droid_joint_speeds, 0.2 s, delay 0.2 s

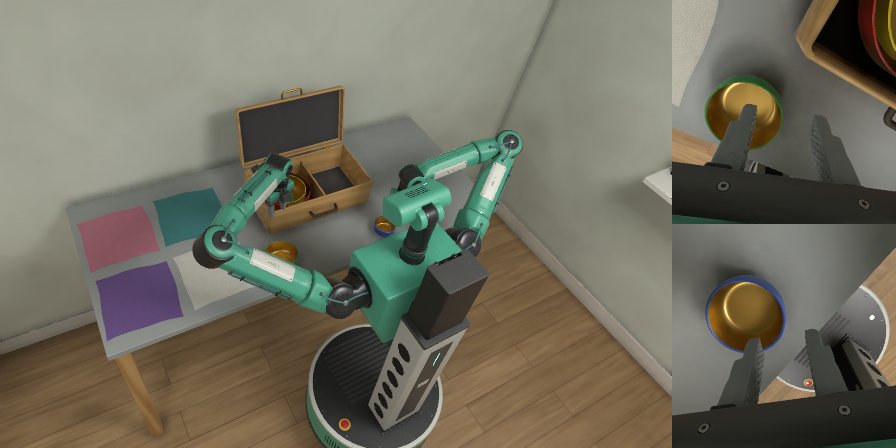R joints 135 51 -113 143 -63 77 -52, 330 -190 906, 1 1 -100, -70 -71 -1, 35. L joints 139 50 -119 114 121 -87 73, 483 247 989, 1 -1 -100, 30 -95 1, 45. Torso joints 441. Base. Camera -589 790 2293, 53 -40 -75, -50 -86 11

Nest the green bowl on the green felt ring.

[0.00, 0.00, 0.00, 0.00, -0.01, 0.00, 0.00, 0.68, 0.20, 0.51, -0.16, 0.49, -0.11, -0.08, 0.23, 0.63, 0.001, 0.000, 0.000, 0.00]
